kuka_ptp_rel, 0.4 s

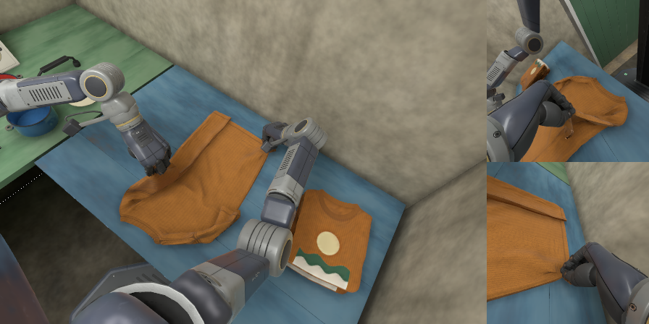R joints 9 54 -27 38 52 -66 -57, 657 -107 799, 1 1 -100, 54 84 1, 0, tips 15 46 124, 22 51 126, 3 53 126, -13 47 121, -28 49 110. L joints 54 60 -86 113 90 -78 -46, 337 79 908, 0 0 -100, 18 98 0, 0, tips 12 -45 123, 21 -45 124, 1 -50 127, -13 -47 121, -28 -49 109. Torso joints 562. Base. Camera 133 -249 1531, 50 21 -84, 53 -84 11

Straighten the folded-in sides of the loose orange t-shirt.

L: PTP_REL {A1 -4.69, A2 1.14, A3 1.76, A4 1.14, A5 1.44, A6 -1.08, A7 1.36}
L: GRIP(0.1)
